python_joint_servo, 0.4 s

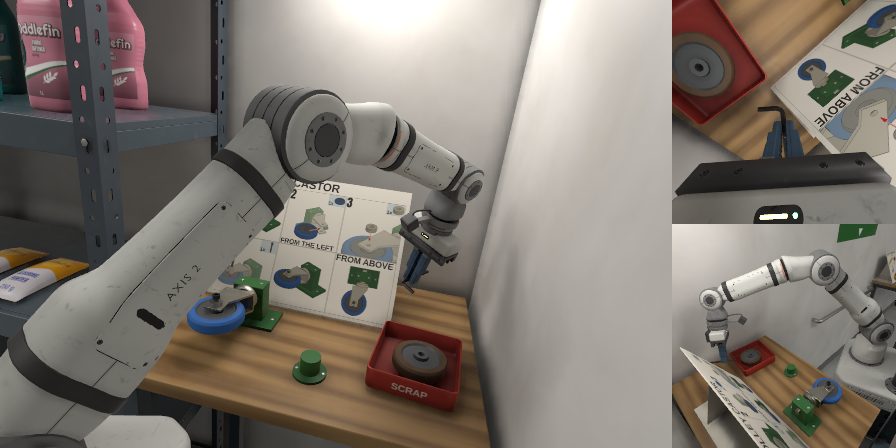R joints -37 41 67 17 72 -6, 545 448 122, -16 22 -96, -60 76 27, 6. Torso joints 423. Base. Camera 290 -273 469, 11 94 -32, 99 -9 10
arm.servo_j([-0.654, 0.720, 1.173, 0.288, 1.254, -0.103])
arm.gripper.move(0.006)
torso.move(0.423)
base.move(0.000, 0.000, 0.000)

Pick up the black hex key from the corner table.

arm.servo_j([-0.599, 0.496, 1.560, 0.695, 1.227, -0.352])
arm.gripper.move(0.000)
